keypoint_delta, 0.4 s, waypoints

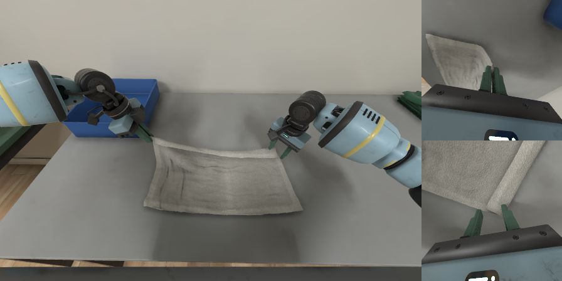R 245 474 367, -5 100 7, -66 -9 74, 42. L -206 398 364, 33 94 5, 4 -7 100, 5. Base. Head 0 49. Camera 518, 0 75 66, 100 0 0

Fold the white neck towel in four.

R497514500497499504503500497 L500500500500500495500500505 B500500500 E500499
